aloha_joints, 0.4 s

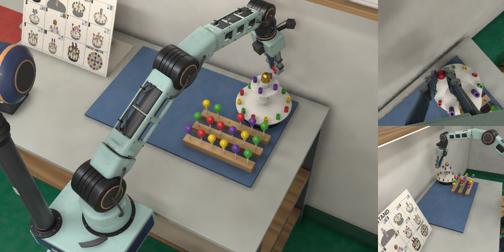R joints 14 52 2 52 -6 61 15, 736 -187 161, 25 -13 -96, -43 -90 1, 23. Torso joints 306. Base. Camera -441 -613 1421, 51 35 -78, 50 -87 -6
[0.247, 0.905, 0.035, 0.899, -0.113, 1.059, 0.253, 0.17, 0.306, 0.000, 0.000, 0.000]

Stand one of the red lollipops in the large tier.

[0.243, 0.918, 0.033, 0.890, -0.115, 1.062, 0.256, 0.14, 0.306, 0.000, 0.000, 0.000]
